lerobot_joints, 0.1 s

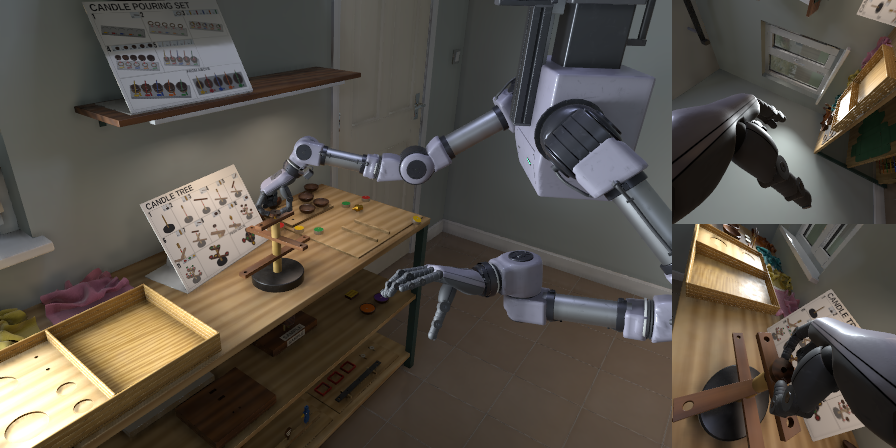R joints 50 -5 51 9 -65 -20, 729 -178 224, 1 1 -100, 93 37 1, 17, tips 15 23 108, 23 68 110, 5 44 66, -12 41 59, -27 39 54. L joints -51 28 135 -74 -40 68, 314 365 309, 59 53 -61, -77 13 -62, 96, tips 15 12 123, 26 -105 124, 5 -106 125, -16 -106 122, -40 -102 103. Torso joints 561. Base. Camera 341 1115 851, 14 -89 -44, -99 -16 1
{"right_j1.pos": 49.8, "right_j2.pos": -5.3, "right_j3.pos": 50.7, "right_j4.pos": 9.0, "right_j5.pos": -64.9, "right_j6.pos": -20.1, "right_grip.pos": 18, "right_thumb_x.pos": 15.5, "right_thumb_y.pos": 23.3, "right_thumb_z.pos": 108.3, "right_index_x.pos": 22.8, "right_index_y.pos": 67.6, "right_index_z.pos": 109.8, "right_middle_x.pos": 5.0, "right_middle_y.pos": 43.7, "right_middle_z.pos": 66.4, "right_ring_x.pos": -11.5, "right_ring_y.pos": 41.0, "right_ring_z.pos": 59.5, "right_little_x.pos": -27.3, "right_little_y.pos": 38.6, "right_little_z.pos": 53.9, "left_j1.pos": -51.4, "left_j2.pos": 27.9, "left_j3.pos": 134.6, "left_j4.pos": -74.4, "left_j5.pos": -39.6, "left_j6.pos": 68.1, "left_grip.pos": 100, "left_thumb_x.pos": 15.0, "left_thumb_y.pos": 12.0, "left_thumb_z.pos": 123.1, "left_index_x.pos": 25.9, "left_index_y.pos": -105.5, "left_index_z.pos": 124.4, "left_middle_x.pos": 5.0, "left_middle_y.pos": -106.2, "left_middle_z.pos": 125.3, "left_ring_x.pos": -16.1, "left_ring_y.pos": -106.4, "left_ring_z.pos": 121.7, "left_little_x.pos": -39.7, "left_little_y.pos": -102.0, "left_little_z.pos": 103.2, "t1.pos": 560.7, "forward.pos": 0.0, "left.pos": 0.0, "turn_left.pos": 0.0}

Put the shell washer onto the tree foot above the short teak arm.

{"right_j1.pos": 49.7, "right_j2.pos": -5.2, "right_j3.pos": 49.7, "right_j4.pos": 9.1, "right_j5.pos": -63.9, "right_j6.pos": -20.3, "right_grip.pos": 3, "right_thumb_x.pos": 16.3, "right_thumb_y.pos": 26.2, "right_thumb_z.pos": 107.2, "right_index_x.pos": 22.8, "right_index_y.pos": 64.1, "right_index_z.pos": 108.6, "right_middle_x.pos": 5.0, "right_middle_y.pos": 43.7, "right_middle_z.pos": 66.9, "right_ring_x.pos": -11.4, "right_ring_y.pos": 41.0, "right_ring_z.pos": 59.4, "right_little_x.pos": -27.1, "right_little_y.pos": 38.1, "right_little_z.pos": 54.3, "left_j1.pos": -51.4, "left_j2.pos": 27.9, "left_j3.pos": 134.6, "left_j4.pos": -74.4, "left_j5.pos": -39.6, "left_j6.pos": 68.1, "left_grip.pos": 100, "left_thumb_x.pos": 15.0, "left_thumb_y.pos": 11.9, "left_thumb_z.pos": 123.1, "left_index_x.pos": 25.9, "left_index_y.pos": -105.4, "left_index_z.pos": 124.4, "left_middle_x.pos": 5.0, "left_middle_y.pos": -106.2, "left_middle_z.pos": 125.3, "left_ring_x.pos": -16.1, "left_ring_y.pos": -106.3, "left_ring_z.pos": 121.7, "left_little_x.pos": -39.7, "left_little_y.pos": -102.0, "left_little_z.pos": 103.2, "t1.pos": 560.7, "forward.pos": 0.1, "left.pos": -0.2, "turn_left.pos": 0.0}
